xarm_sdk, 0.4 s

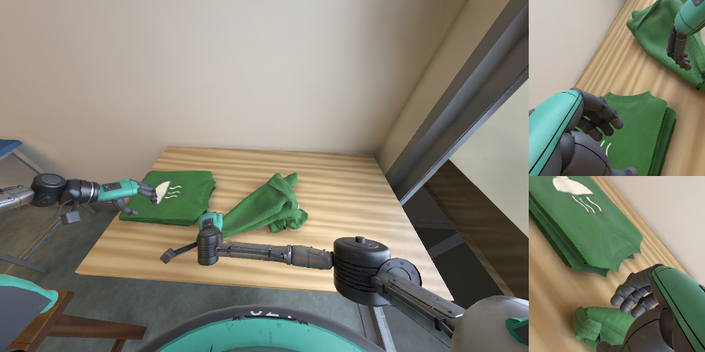R 367 214 865, 16 6 -99, 91 38 17, 44, tips 15 17 124, 21 77 125, 4 76 125, -12 77 121, -28 79 109. L 401 427 963, 10 -9 -99, -70 71 -13, 46, tips 15 -16 125, 21 -78 125, 4 -77 125, -12 -77 121, -28 -80 109. Base. Head 3 46. Camera 85 4 1465, 69 4 -72, 5 -100 0
right.set_servo_cartesian([367.5, 213.6, 865.1, 170.2, 0.3, 112.8])
right.set_gripper_position(390)
right.move_thumb(14.8, 17.5, 124.4)
right.move_index(20.8, 76.5, 125.0)
right.move_middle(4.0, 76.4, 125.1)
right.move_ring(-12.4, 76.7, 121.4)
right.move_little(-27.5, 79.0, 109.5)
left.set_servo_cartesian([401.2, 427.5, 963.4, -172.5, 0.3, -135.4])
left.set_gripper_position(411)
left.move_thumb(14.7, -16.0, 124.6)
left.move_index(21.0, -77.6, 125.1)
left.move_middle(4.1, -77.2, 125.3)
left.move_ring(-12.4, -77.5, 121.2)
left.move_little(-27.8, -79.8, 109.1)
base.move(0.0, 0.0, 0.0)
head.move(2.9, 45.7)

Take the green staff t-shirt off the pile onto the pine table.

right.set_servo_cartesian([382.9, 190.7, 903.4, 170.1, 0.3, 109.6])
right.move_thumb(14.5, 17.3, 124.5)
right.move_index(20.9, 76.7, 125.1)
right.move_ring(-12.5, 76.8, 121.3)
right.move_little(-27.4, 79.2, 109.4)
left.set_servo_cartesian([401.5, 422.1, 964.1, -172.6, 0.3, -135.4])
left.set_gripper_position(410)
left.move_thumb(14.9, -16.0, 124.6)
left.move_index(21.8, -77.6, 125.2)
left.move_middle(4.1, -77.2, 125.4)
left.move_ring(-12.2, -76.8, 121.3)
left.move_little(-27.7, -79.8, 109.1)
